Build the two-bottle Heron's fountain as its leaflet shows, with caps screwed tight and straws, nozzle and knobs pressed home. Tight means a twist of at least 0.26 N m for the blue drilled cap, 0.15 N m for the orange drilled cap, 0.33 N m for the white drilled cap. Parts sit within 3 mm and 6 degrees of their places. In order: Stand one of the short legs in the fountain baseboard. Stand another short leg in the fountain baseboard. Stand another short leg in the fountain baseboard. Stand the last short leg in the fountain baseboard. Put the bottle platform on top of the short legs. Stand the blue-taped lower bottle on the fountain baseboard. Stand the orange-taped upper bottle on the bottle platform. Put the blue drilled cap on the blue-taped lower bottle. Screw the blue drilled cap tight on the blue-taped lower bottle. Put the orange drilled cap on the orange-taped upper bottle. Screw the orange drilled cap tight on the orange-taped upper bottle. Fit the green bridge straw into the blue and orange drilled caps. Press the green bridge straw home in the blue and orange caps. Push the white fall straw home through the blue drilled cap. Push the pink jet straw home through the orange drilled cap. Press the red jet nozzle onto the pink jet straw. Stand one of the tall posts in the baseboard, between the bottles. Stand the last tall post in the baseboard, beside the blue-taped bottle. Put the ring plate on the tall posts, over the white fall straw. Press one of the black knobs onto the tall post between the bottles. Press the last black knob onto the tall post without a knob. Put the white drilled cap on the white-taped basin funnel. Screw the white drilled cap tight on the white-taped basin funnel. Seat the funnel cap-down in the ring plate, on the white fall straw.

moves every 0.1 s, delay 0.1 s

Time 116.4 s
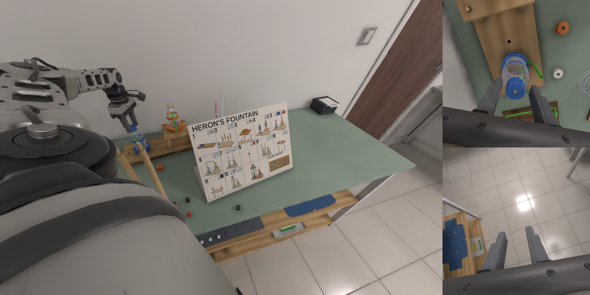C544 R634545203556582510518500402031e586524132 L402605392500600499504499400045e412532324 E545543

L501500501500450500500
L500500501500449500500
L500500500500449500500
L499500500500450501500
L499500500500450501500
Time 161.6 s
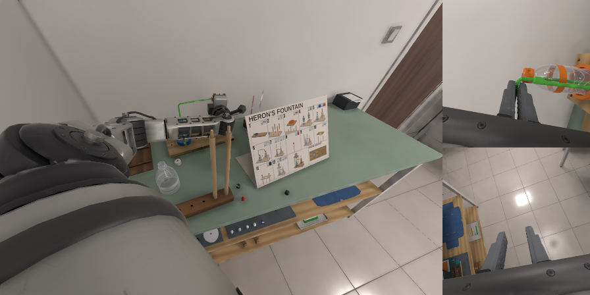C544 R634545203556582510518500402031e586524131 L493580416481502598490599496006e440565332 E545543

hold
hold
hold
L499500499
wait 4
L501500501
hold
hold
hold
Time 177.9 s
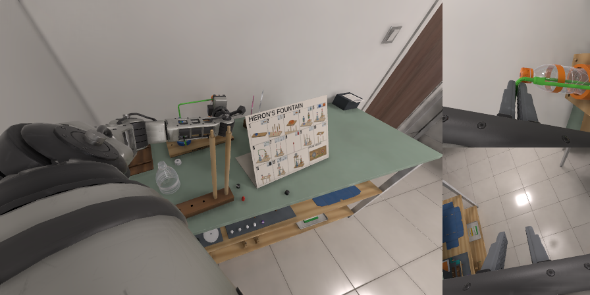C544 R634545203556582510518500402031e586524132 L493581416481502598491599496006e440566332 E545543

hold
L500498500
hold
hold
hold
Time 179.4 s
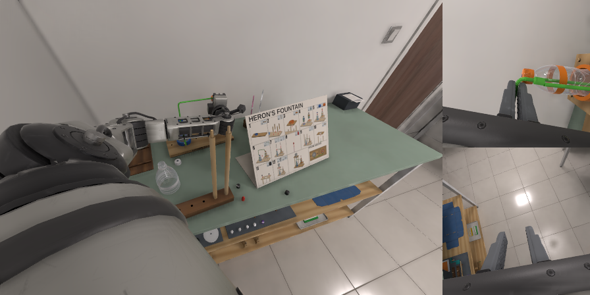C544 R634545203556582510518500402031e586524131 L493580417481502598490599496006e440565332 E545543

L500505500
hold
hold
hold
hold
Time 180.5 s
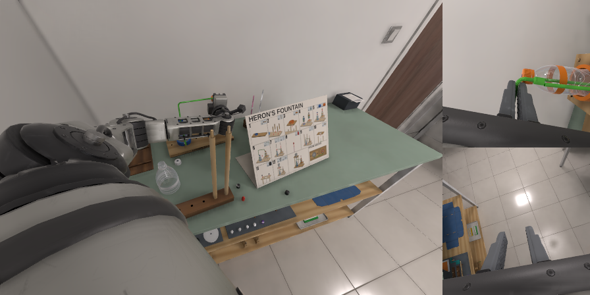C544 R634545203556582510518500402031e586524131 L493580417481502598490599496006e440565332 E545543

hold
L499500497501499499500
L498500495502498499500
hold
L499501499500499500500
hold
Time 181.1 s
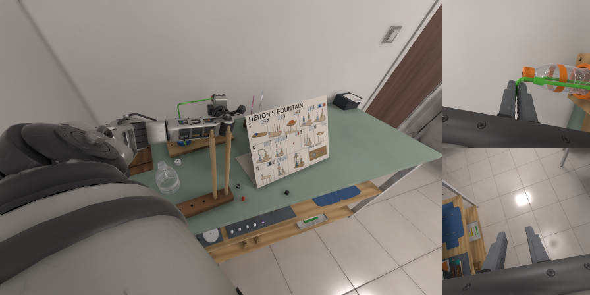C544 R634545203556582510518500402031e586524131 L493580415479501598491600497006e440566332 E545543

L500500500
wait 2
L500499500
L500498500
hold
L500500499501501499500
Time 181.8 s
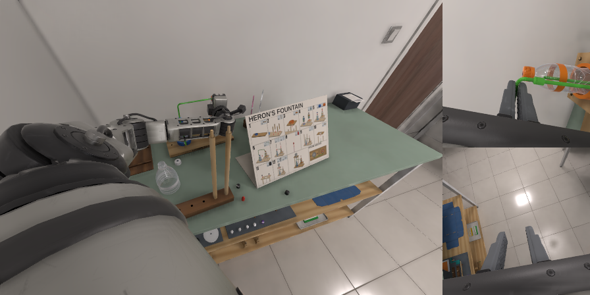C544 R634545203556582510518500402031e586524131 L493580415478501598491600497006e440566332 E545543

hold
hold
hold
L499500500
hold
hold
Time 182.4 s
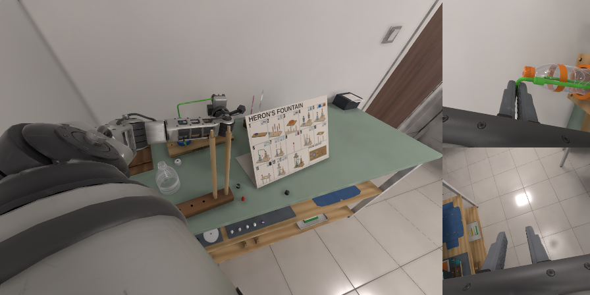C544 R634545203556582510518500402031e586524131 L492580415479501598492600498006e440566332 E545543

hold
L500502500
L500503500
L500504500
L500504500
hold
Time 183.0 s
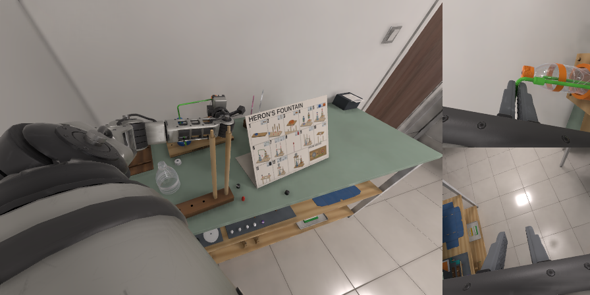C544 R634545203556582510518500402031e586524132 L492580415479500598492600498006e440566332 E545543

hold
hold
L500499500
L500497500
hold
L500498500
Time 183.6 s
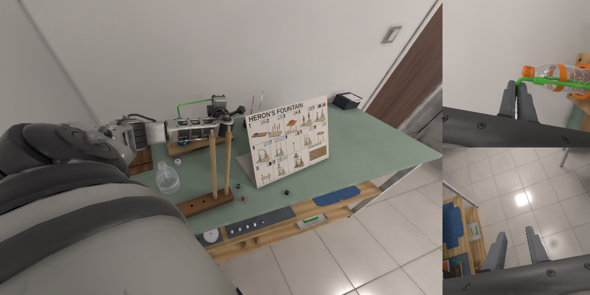C544 R634545203556582510518500402031e586524131 L492580415479501598492600498006e440566331 E545543

hold
hold
hold
L500500503500499501500
L501500504500498501500
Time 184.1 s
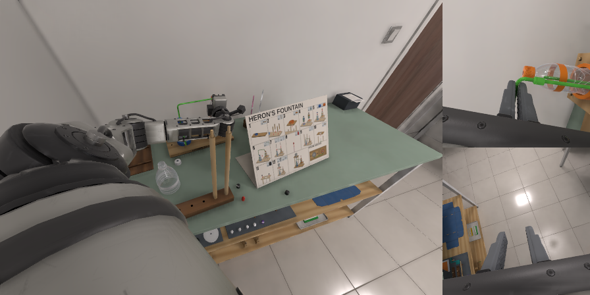C544 R634545203556582510518500402031e586524131 L492580415479501598492600498006e440566332 E545543

L502500503
hold
hold
hold
L500501499
hold
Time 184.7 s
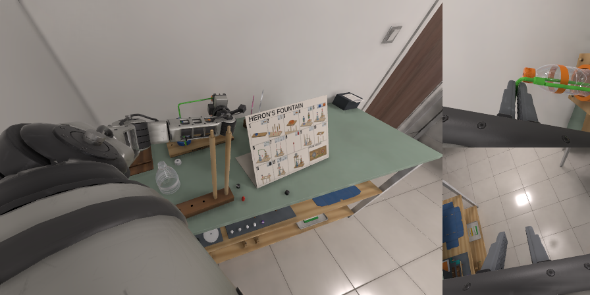C544 R634545203556582510518500402031e586524131 L493580416478500597491600498006e441566332 E545543

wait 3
L500501500
L500502500
L500503500
L500503500
hold
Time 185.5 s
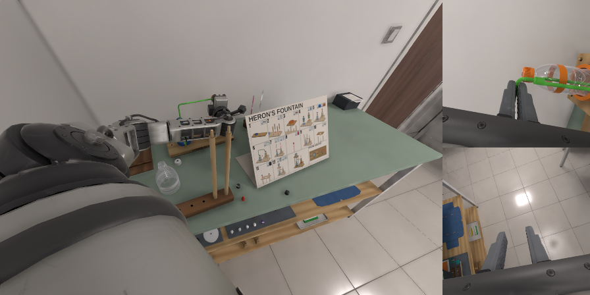C544 R634545203556582510518500402031e586524132 L493580416478500597492600498006e441567332 E545543

hold
hold
L500499500
L500496500
hold
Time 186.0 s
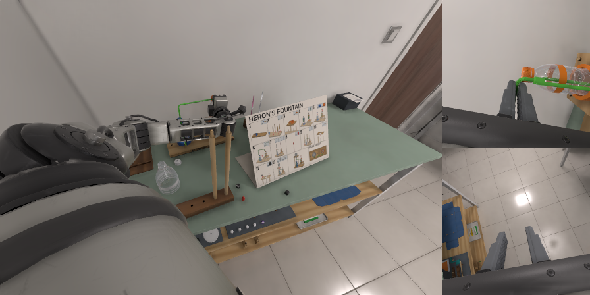C544 R634545203556582510518500402031e586524131 L493580416478501597491600497006e441567332 E545543

hold
L500499500
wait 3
L499501498499501500500
L498502496499502500500
L498501497500502500500
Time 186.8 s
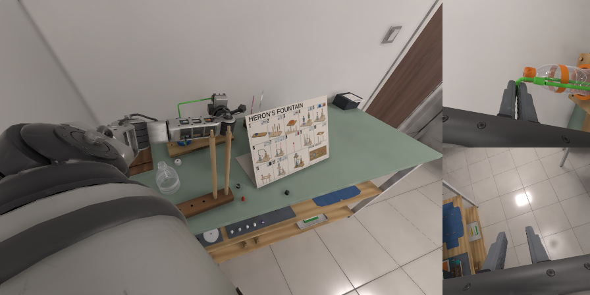C544 R634545203556582510518500402031e586524131 L493580415478501598491600497006e441566332 E545543

L499500499
hold
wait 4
L501501500
L501502500
L500503500
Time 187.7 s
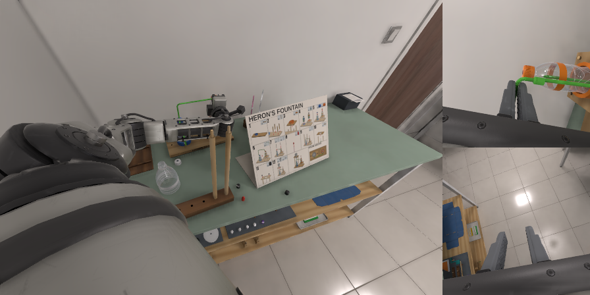C544 R634545203556582510518500402031e586524131 L492580415480501598491600497006e439566331 E545543

L499504500
hold
hold
hold
hold
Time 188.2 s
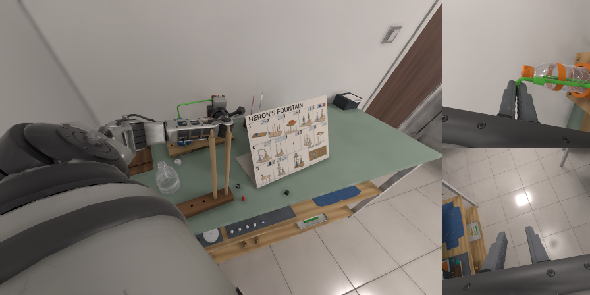C544 R634545203556582510518500402031e586524132 L492581415480500598491600498006e439566331 E545543

L500499501e500496503
L500497501
L500497500
L500498500
L500499500
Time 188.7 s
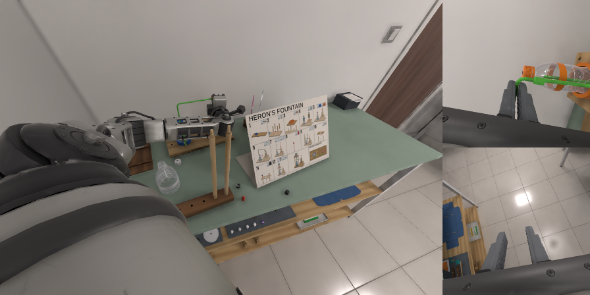C544 R634545203556582510518500402031e586524132 L492579415480501598491600497006e439565332 E545543

hold
hold
R494501514501493500500
R488501529501486499500
R484502541502484499500
R481503548502484499500
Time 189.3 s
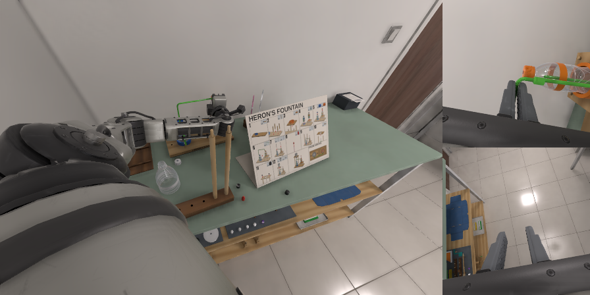C544 R631545211555581518530501405031e588525133 L492579415480501598491600497006e439564332 E545543

R479503550502485499500
R478503551502485499500
R478503551502485499500
R478502551501485499500e528512547
R478502551501485499500e524512549
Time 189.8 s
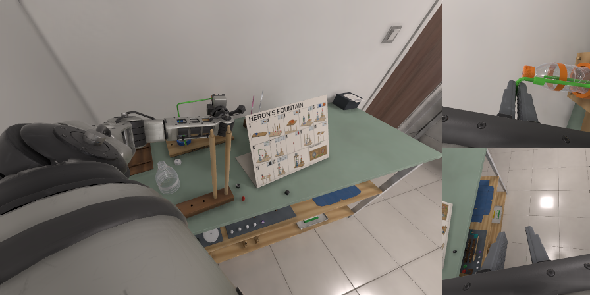C544 R619547239549579536557503418031e606533153 L492579415480501598491600497006e439565332 E545543

R478502551502485499500e518510549
R477503551502486499500
R477503551502486499500
R477503550502485499500
R477502550502485499500
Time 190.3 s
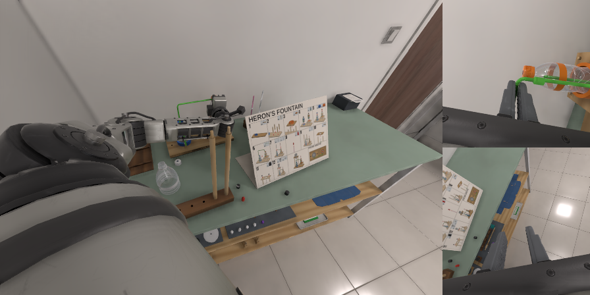C544 R607549267538578550577504436031e615539180 L492580415480501598491600497006e439565332 E545543

R477502550502485499500
R477502550502485499500
R478502550502486499500e496501538
R478502550502486499500
R477502549502485499500
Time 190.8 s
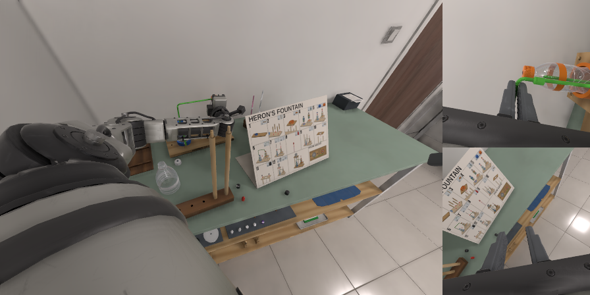C544 R594550295524575561592503460031e615541204 L492580415480501598491600497006e439564332 E545543

R477502549502485499500
R477502549503485500500
R477503550503485500500
R477503549502485499500 L500500500
R477502549502485499500
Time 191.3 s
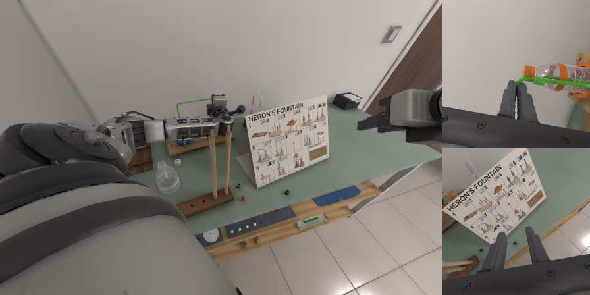C544 R581551323506573568599503488031e608542225 L492579415480501598491600497006e439564332 E545543

R477502549502485499500
R478502548502485499500
R479502547503485499500 L500500501
R480502544503485500500 L500499502
R484501535502486500500
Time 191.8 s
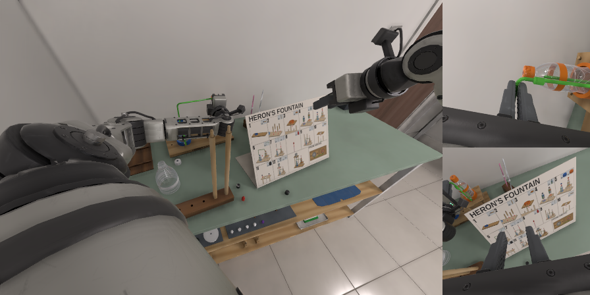C544 R568553349488571569599501517031e594540244 L492579415480501598491600497006e439564332 E545543

R489500525502488499500
R495499513502493500500
hold
hold
R501500500500500500500
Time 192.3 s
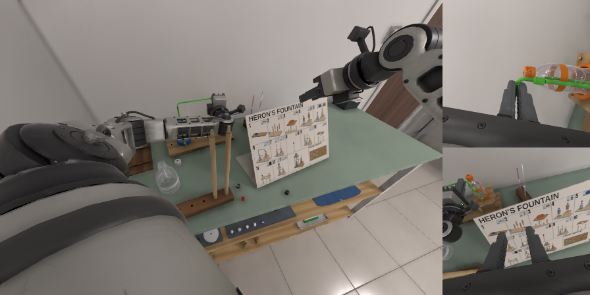C544 R564553358478570568595500531031e584537253 L492579415480501598491600497006e439564332 E545543

hold
hold
L501501500
hold
L501501500
hold
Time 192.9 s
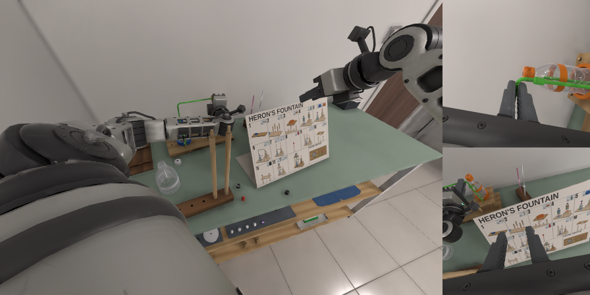C544 R564553358478570568595500531031e584537253 L493579415480501598491600497006e440565332 E545543

hold
hold
L500500500500500501500
hold
L500500500500500501500
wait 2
L500501500
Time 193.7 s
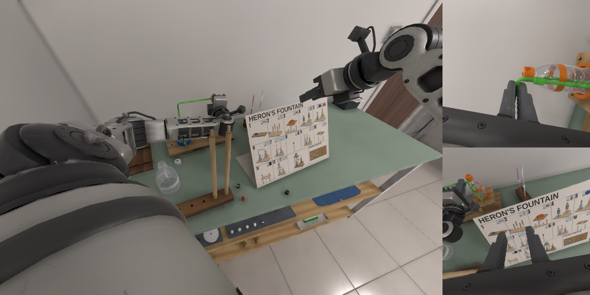C544 R564553358478570568595500531031e584537253 L493580415480501598490599497006e440565332 E545543

L500502500
L500502500
L500502500
hold
hold
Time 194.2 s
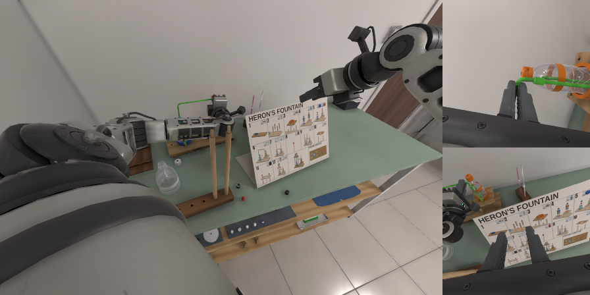C544 R564553358478570568595500531031e584537253 L493580415480501598490599497006e440565332 E545543

hold
L500503500
L500504500
L500503500
L500501500499500500500
hold
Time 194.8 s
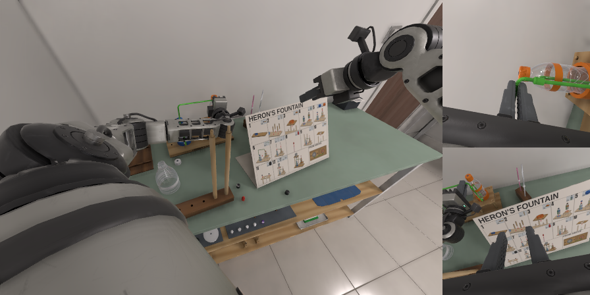C544 R564553358478570568595500531031e584537253 L493582415480501598490599497006e440566332 E545543

hold
hold
hold
L499500500500500500515
hold
L500500500
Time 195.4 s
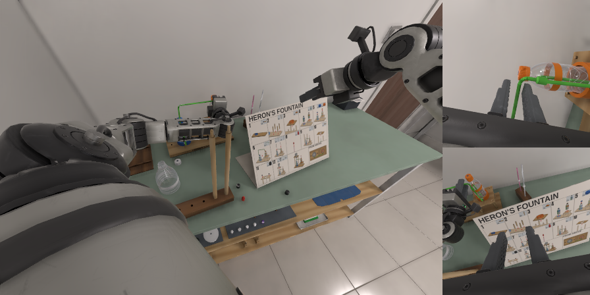C544 R564553358478570568595500531031e584537253 L493582415480502598490599496021e440565332 E545543

hold
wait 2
L503500485500500500506
L504499471501499498500
L496497471505493488500
L485496479508486476500
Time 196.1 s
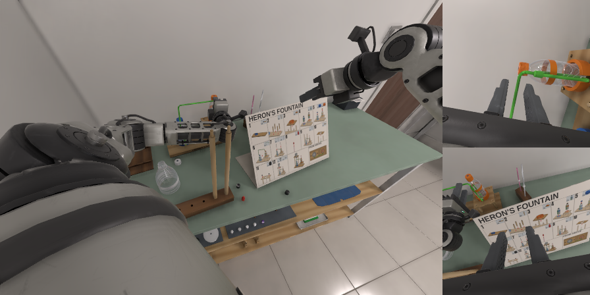C544 R564553358478570568595500531031e584537253 L493581407478501598493600498027e439566331 E545543

L476497486510482468500
L470498489510480465500
L469502489509479464500
L470506488509479464500e503510494
L472510488509480464500e501509494
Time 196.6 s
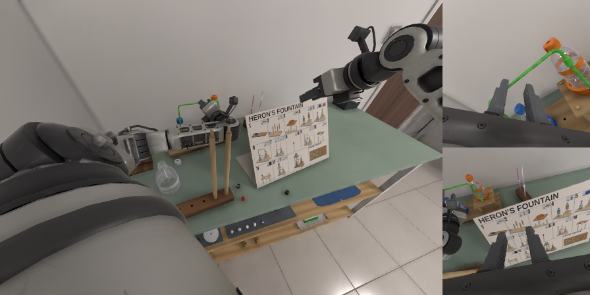C544 R564553358478570568595500531031e584537253 L479581400448509585550584523027e441573328 E545543

L474512488508480463500
L477516487506479463500
L479519488506479464500
L481521490505480465500
L482520492504482468500
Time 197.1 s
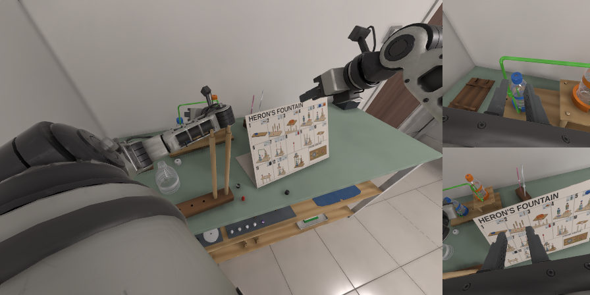C544 R564553358478570568595500531031e584537253 L466589393435541564576532557027e441579322 E545543

L485517496502486477500
L489513501501491486500
L494507502500496494500
hold
L500500500500500500500
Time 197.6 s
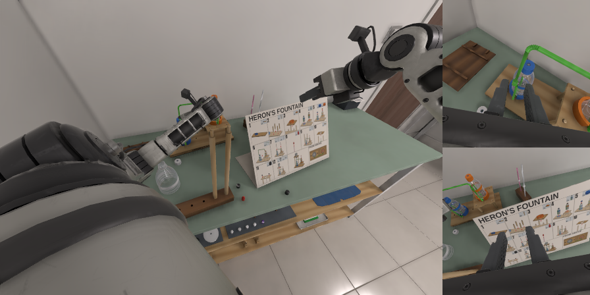C544 R564553358478570568595500531031e584537253 L460596392440559554570506571027e441584317 E545543

hold
L500500501500501500500
L496503502500509500500
L491506504501517500500
L488509508501524500500e457490481
L489511511500528500500
L492510511500527500500
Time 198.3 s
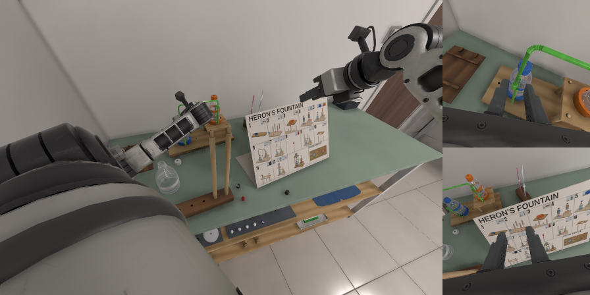C544 R564553358478570568595500531031e584537253 L457599394454559566584506553027e429582312 E545543

L494509511500525500500
L497506510500520500500
L499504507501514499500
hold
L499501501500502500500
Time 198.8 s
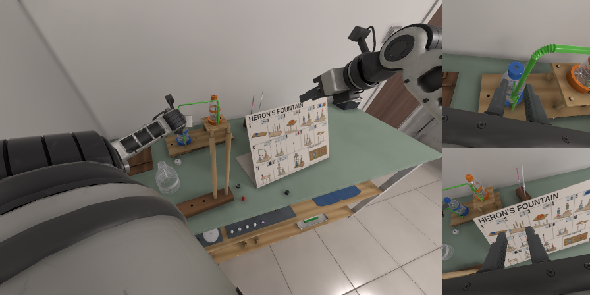C544 R564553358478570568595500531031e584537253 L454603400485559580599506514027e414576303 E545543

hold
L500501500
L500501500500499500474
hold
L500500500500500500500
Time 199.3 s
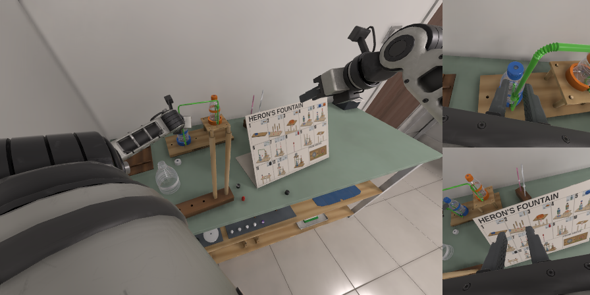C544 R564553358478570568595500531031e584537253 L454603400486559580599506513009e413575303 E545543

hold
hold
L501499500
L502499500
L505499501500500498500
L506499501500499497500
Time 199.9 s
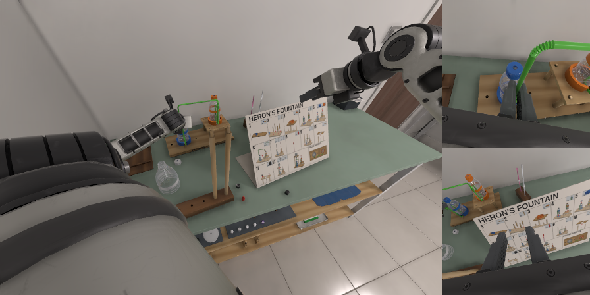C544 R564553358478570568595500531031e584537253 L455603400486559580599505513005e413575303 E545543

L504500501
hold
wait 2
L499500500
hold
L499500500
